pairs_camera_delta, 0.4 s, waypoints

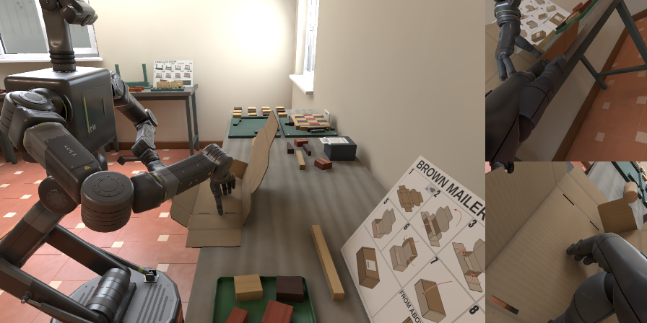R -71 131 1001, 10 91 41, -3 -41 91, 96, tips 15 -13 123, 21 106 124, 3 106 125, -13 107 121, -29 104 102. L -283 126 1118, 28 96 6, -60 12 79, 29, tips 56 -104 74, 27 -144 96, 4 -154 102, -17 -141 103, -39 -118 91. Base. Camera 1304, -2 -92 -39

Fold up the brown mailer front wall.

R: position x=-2 y=+11 z=+2 rotation rx=-1.5 ry=-0.2 rz=+0.6 thumb thumb_x=+1 thumb_y=+2 thumb_z=+0 index index_x=+0 index_y=+0 index_z=+0 middle middle_x=-1 middle_y=+1 middle_z=+2 ring ring_x=+0 ring_y=+0 ring_z=+0 little little_x=+0 little_y=+0 little_z=+0 | L: position x=+23 y=-21 z=-10 rotation rx=+0.0 ry=+0.8 rz=+3.1 grip=+1 thumb thumb_x=+0 thumb_y=+0 thumb_z=+0 index index_x=+0 index_y=+0 index_z=+0 middle middle_x=-1 middle_y=+0 middle_z=+0 ring ring_x=-1 ring_y=-6 ring_z=-9 little little_x=-1 little_y=-6 little_z=-8 | base forward=+0 left=+0 turn_left=+0.0
